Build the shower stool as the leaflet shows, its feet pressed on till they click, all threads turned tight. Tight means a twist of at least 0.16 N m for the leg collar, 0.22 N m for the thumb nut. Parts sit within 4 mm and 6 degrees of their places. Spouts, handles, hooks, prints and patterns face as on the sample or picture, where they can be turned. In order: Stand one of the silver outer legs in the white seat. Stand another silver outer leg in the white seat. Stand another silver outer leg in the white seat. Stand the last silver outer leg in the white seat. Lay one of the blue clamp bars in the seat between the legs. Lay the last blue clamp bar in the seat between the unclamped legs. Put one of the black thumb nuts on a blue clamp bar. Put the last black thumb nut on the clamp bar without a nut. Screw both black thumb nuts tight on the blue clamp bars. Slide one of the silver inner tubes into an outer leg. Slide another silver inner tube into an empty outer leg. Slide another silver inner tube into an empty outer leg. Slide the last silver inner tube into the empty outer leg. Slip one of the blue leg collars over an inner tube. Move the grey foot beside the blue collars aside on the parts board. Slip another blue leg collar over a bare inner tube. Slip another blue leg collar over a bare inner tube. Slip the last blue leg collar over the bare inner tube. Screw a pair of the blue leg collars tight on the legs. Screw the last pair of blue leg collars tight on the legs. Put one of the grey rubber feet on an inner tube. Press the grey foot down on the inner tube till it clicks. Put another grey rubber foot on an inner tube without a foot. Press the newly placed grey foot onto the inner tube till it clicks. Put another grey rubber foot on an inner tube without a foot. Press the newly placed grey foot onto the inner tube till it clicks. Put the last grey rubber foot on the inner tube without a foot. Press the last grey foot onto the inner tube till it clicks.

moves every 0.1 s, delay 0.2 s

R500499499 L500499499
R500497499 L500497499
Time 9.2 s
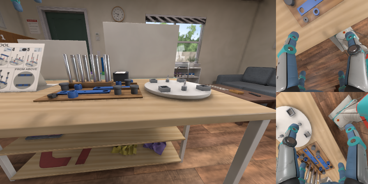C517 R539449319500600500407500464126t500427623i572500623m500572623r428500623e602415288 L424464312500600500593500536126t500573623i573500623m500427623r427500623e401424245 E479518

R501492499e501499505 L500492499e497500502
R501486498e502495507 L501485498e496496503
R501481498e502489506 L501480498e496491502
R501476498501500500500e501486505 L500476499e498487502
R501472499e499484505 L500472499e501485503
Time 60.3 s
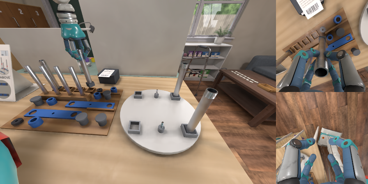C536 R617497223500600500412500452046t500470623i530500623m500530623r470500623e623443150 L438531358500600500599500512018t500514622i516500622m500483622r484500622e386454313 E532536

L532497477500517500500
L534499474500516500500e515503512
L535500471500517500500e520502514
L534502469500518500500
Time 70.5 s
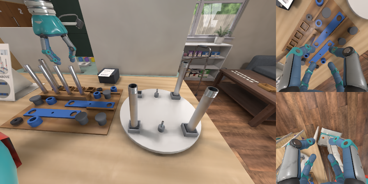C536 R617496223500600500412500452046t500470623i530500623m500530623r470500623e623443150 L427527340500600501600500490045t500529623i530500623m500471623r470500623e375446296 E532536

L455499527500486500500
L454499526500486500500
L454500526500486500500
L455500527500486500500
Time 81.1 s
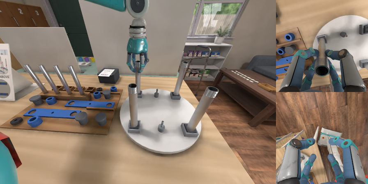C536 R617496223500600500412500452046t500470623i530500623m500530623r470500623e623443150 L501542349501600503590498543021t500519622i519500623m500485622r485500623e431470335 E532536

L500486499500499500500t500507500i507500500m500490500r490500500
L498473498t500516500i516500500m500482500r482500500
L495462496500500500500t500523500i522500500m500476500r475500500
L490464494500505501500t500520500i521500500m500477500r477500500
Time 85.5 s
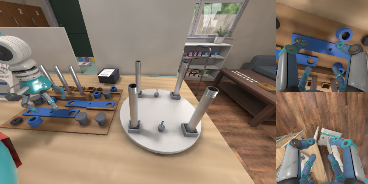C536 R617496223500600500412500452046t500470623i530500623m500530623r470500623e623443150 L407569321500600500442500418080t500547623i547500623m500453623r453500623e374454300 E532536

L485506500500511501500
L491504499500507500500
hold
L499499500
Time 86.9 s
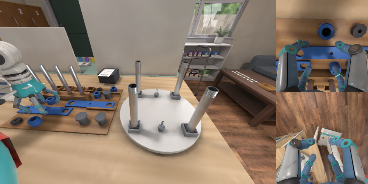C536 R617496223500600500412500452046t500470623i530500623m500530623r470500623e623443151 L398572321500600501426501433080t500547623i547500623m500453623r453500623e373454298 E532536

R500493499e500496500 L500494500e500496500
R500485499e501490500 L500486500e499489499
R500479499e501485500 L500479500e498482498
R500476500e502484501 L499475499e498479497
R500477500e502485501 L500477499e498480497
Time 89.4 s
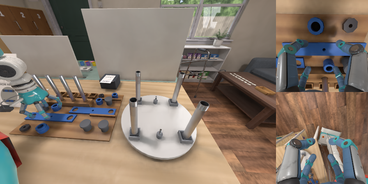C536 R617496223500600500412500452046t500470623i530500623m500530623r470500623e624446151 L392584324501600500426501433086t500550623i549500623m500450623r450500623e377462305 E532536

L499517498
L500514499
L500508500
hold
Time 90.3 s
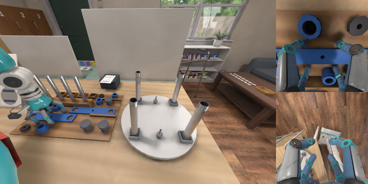C536 R617496223500600500412500452046t500470623i530500623m500530623r470500623e624446151 L391593324501600500426501433086t500550623i549500623m500450623r450500623e382469311 E532536

L500503500
L499499500
Li501500501
hold
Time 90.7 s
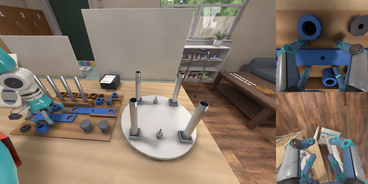C536 R617496223500600500412500452046t500470623i530500623m500530623r470500623e624446151 L391594324501600500425501434086t500550623i549500622m500450623r450500623e382470312 E532536

L500499500
L500499500
hold
Lt500495500i495500500m500506500r505500500
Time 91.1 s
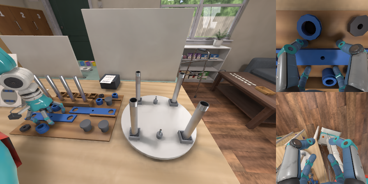C536 R617496223500600500412500452046t500470623i530500623m500530623r470500623e624446151 L391594324501600500425501434086t500550623i549500623m500450623r450500623e382469312 E532536

hold
Lr505500500
Lt500495500i495500500m500505500r505500500
Lt500495500i495500500m500505500r505500500
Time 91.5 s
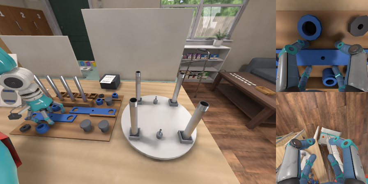C536 R617496223500600500412500452046t500470623i530500623m500530623r470500623e624446151 L391594324501600500425501434077t500545623i546500623m500455623r454500623e382469312 E532536

Lt500495500i495500500m500505500r505500500
Lt500495500i495500500m500505500r505500500
Lt500495500i495500500m500505500r505500500
Lt500498500i495500500m500500501r505500500
Lt500501500i495500500m500499500r499500500
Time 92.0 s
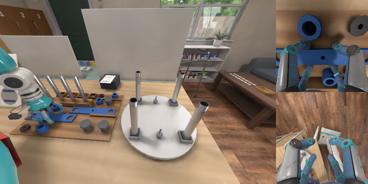C536 R617496223500600500412500452046t500470623i530500623m500530623r470500623e624446151 L391594324501600500425501434065t500539623i542500623m500460623r460500623e382469311 E532536

Li495500500r499500500
Lt500497499m500505499r505500499
Lt500489498i486500497m500515497r516500497
Lt500483496i477500493m500524493r525500493
L499494500t500482495i474500492m500525492r526500492
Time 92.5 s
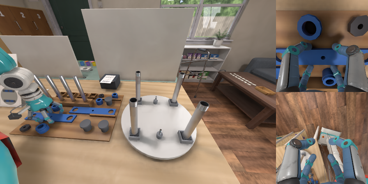C536 R617496223500600500412500452046t500470623i530500623m500530623r470500623e624446151 L391594324501600500425501434062t500538623i539500623m500462623r462500623e382469311 E532536

L500483500
L508473499t500483495
L521466496m500523492
L535467495
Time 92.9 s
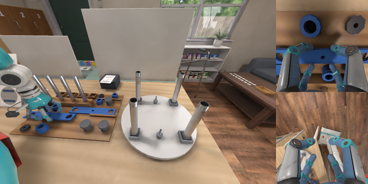C536 R617496223500600500412500452046t500470623i530500623m500530623r470500623e624446151 L392589324501600500425501434057t500536622i536500622m500465623r465500623e381467310 E532536

L545472495
L550476496
L552477497501500500500
L552477496
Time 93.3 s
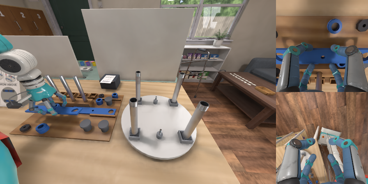C536 R617496223500600500412500452046t500470623i530500623m500530623r470500623e624446151 L408577322501600500425501434057t500536622i536500622m500465623r465500623e378459306 E532536

L551477496
L552477497e519501519
L552477498
L552477498
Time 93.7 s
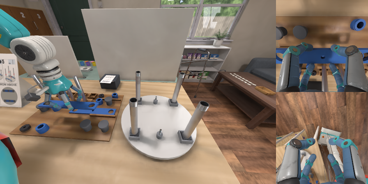C536 R617496223500600500412500452046t500470623i530500623m500530623r470500623e624446151 L430568321500600501425501434057t500536622i536500622m500465623r465500623e382459310 E532536

L552477497
L552477497
L552477496500500499500
L551477495e539498520
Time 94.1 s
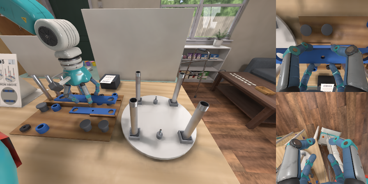C536 R617496223500600500412500452046t500470623i530500623m500530623r470500623e624446151 L452558321500600500425500434057t500536622i536500622m500465623r465500623e393460320 E532536

L551477494e544494519
L552477492e545495517
L552477490e547496513
L551479488500501499500
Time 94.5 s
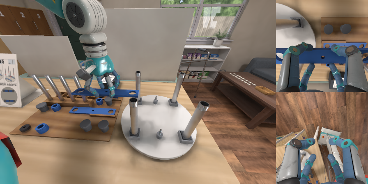C536 R617496223500600500412500452046t500470623i530500623m500530623r470500623e624446151 L474549319500600500425500434057t500536622i536500622m500465623r465500623e410459329 E532536

L550479487
L550478486
L550479484
L549481482499500500500
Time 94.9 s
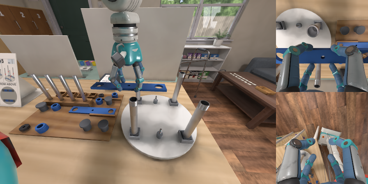C536 R617495223500600500412500452046t500470623i530500623m500530623r470500623e624446151 L496539314501600501424501435057t500536622i536500622m500465623r465500623e430457333 E532536

L546482480
L538485481
L527488485
L516492490
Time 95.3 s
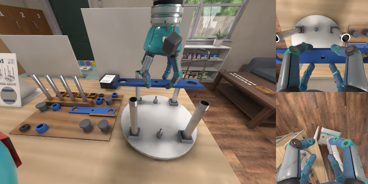C536 R617496223500600500412500452046t500470623i530500623m500530623r470500623e624446151 L518532306500600500424500435057t500536622i536500622m500465623r465500623e455455332 E532536

Le507496498
L501499499
hold
hold
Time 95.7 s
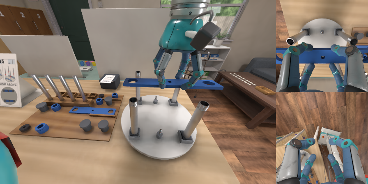C536 R617496223500600500412500452046t500470623i530500623m500530623r470500623e624446151 L523531303500600500424500435057t500536622i536500622m500465623r465500623e459455331 E532536

hold
L499505495504500500500
L499512490507500499500
L500515487509501499500
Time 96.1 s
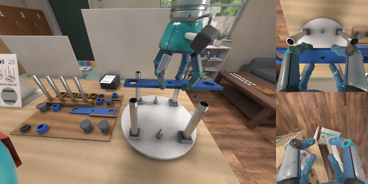C536 R617496223500600500412500452046t500470623i530500623m500530623r470500623e624446151 L523531303500600501424501435057t500536622i536500622m500465623r465500623e459455331 E532536

L500516488510500499500
L500515491
L500513495502500500500
L499507498
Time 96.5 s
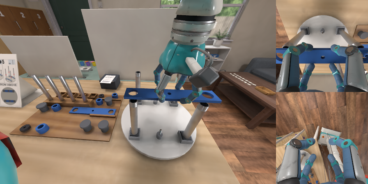C536 R617496223500600500412500452046t500470623i530500623m500530623r470500623e624446151 L523538299501599514424510436057t500536622i536500622m500465623r465500623e466457329 E532536

hold
hold
L500499499
L500501500
L500503500
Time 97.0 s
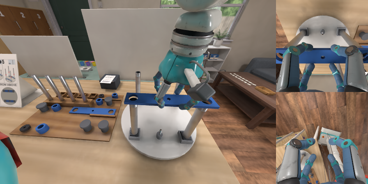C536 R617496223500600500412500452046t500470623i530500623m500530623r470500623e624446151 L523541298501599514424510436057t500536622i536500622m500465623r465500623e468459328 E532536

L500504500
L500504499
L499504499
L499504499
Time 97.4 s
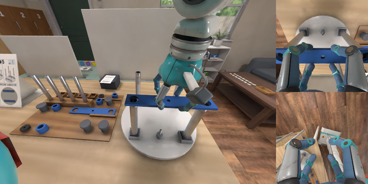C536 R617496223500600500412500452046t500470623i530500623m500530623r470500623e624446151 L523543298501599514424510436057t500536622i536500622m500465623r465500623e468460328 E532536

hold
hold
hold
L500506499
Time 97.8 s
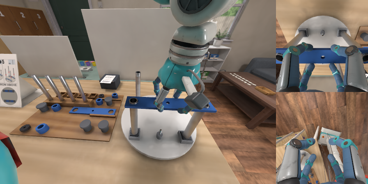C536 R617496223500600500412500452046t500470623i530500623m500530623r470500623e624446151 L523545298501599514424510436057t500536622i536500622m500465623r465500623e468461328 E532536

L500514500
L500521500
L500524500
L499522499
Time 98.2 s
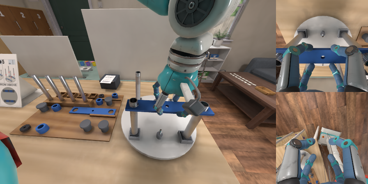C536 R617496223500600500412500452046t500470623i530500623m500530623r470500623e624446151 L523551298501599514424510436057t500536622i536500622m500465623r465500623e469465328 E532536

L500516499
L500508500
hold
L499498499
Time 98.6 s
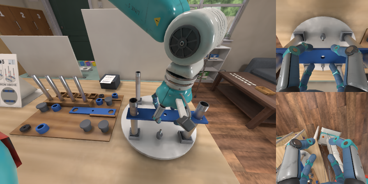C536 R617496223500600500412500452046t500470623i530500623m500530623r470500623e624446151 L523558298501599514424510436057t500536622i536500622m500465623r465500623e471470328 E532536

hold
L499500499
L499508499
L499518499
L499528499
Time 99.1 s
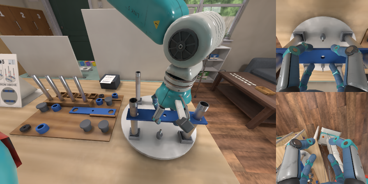C536 R617496223500600500412500452046t500470623i530500623m500530623r470500623e624446151 L523559298501599514424510436057t500536622i536500622m500465623r465500623e471471328 E532536

L499534499
L499530499
L499521499
L499511499
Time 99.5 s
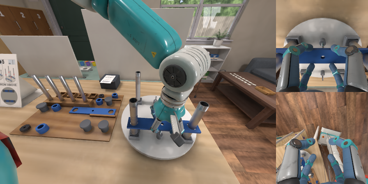C536 R617496223500600500412500452046t500470623i530500623m500530623r470500623e624446151 L522572298501599514424510436057t500536622i536500622m500465623r465500623e472479326 E532536

hold
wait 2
L500499500
L500502500
L499504499
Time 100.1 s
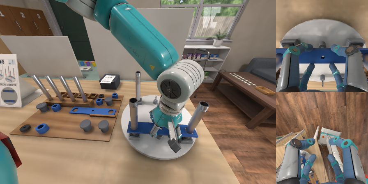C536 R617496223500600500412500452046t500470623i530500623m500530623r470500623e624446151 L522576298501599514424510436057t500536622i536500622m500465623r465500623e472483325 E532536

L499504499
L500504499
L500504500
L500504500
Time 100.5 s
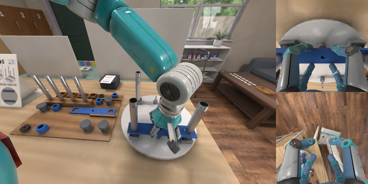C536 R617496223500600500412500452046t500470623i530500623m500530623r470500623e624446151 L522578298501599514424510436057t500536622i536500622m500465623r465500623e473485325 E532536

L500504500
L499504499
L499504499
L499504499
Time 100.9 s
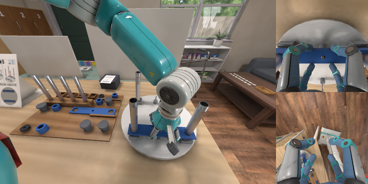C536 R617496223500600500412500452046t500470623i530500623m500530623r470500623e624446151 L523581298501599514424510436057t500536622i536500622m500465623r465500623e473486324 E532536

L500504500
L500504500
L500504499
L500503499
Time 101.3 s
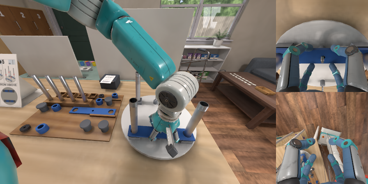C536 R617496223500600500412500452046t500470623i530500623m500530623r470500623e624446151 L522583298501599514424510436057t500536622i536500622m500465623r465500623e473488324 E532536

L499498499
hold
hold
hold
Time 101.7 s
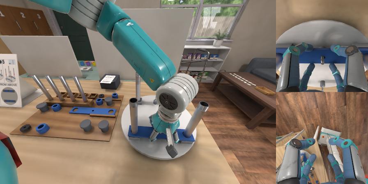C536 R617496223500600500412500452046t500470623i530500623m500530623r470500623e624446151 L522584298501599514424510436057t500535622i536500622m500465623r465500623e473488324 E532536

hold
L500499500
Lt500490497i485500496m500515495r516500495
L500499499500501500500t500498499i496500499m500504499r504500499
Lt500501500i501500500m500499500r499500500
